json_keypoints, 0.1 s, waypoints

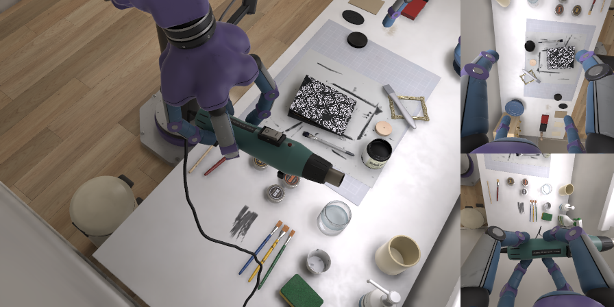R 792 -378 552, 25 15 -96, 86 -48 15, 49, tips 0 -34 177, 33 -4 177, -6 35 177, -34 6 176. L 793 199 468, 4 -1 -100, -43 -90 -1, 195, tips 0 110 179, 110 0 179, 0 -110 179, -110 0 179. Camera 1039 -593 1059, -36 32 -88, 62 78 3
{"right": {"points": [762.3, -395.8, 666.9, 762.4, -361.2, 546.9, 822.3, -394.7, 557.4], "thumb": [0.0, -34.5, 176.6], "index": [33.3, -4.3, 176.7], "middle": [-6.3, 34.5, 176.5], "ring": [-34.2, 5.9, 176.0]}, "left": {"points": [787.7, 199.6, 587.5, 746.4, 101.3, 466.6, 838.7, 295.9, 468.6], "thumb": [0.0, 109.8, 178.8], "index": [109.9, 0.0, 178.8], "middle": [0.0, -109.8, 178.8], "ring": [-109.9, 0.0, 178.8]}}

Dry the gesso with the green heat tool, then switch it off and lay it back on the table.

{"right": {"points": [743.7, -478.8, 623.3, 753.9, -477.4, 500.7, 798.9, -502.6, 516.0], "thumb": [-2.0, -16.5, 167.5], "index": [8.1, 15.7, 162.7], "middle": [16.3, 11.5, 163.5], "ring": [-11.2, -16.1, 163.0]}, "left": {"points": [787.4, 199.8, 587.6, 746.0, 101.6, 466.7, 838.4, 296.2, 468.8]}}
